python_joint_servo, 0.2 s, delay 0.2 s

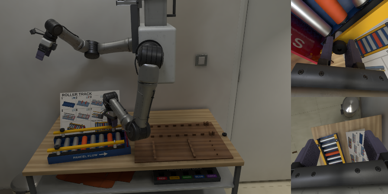R joints 77 18 -52 90 48 -107 52, 635 -90 540, 50 0 -87, 0 -100 0, 94. L joints 8 2 -59 105 8 -107 105, 270 -53 102, 0 0 -100, 70 -71 0, 28. Torso joints 520. Base. Camera 95 1270 810, -2 -93 -37, -100 4 -3
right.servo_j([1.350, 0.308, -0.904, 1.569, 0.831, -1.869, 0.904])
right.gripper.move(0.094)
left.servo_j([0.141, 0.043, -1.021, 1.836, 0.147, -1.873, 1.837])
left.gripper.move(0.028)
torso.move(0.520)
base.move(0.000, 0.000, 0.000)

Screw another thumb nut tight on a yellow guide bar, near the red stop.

right.servo_j([1.349, 0.308, -0.904, 1.570, 0.831, -1.868, 0.904])
left.servo_j([0.314, 0.131, -1.211, 1.837, 0.352, -1.809, 1.299])
left.gripper.move(0.023)
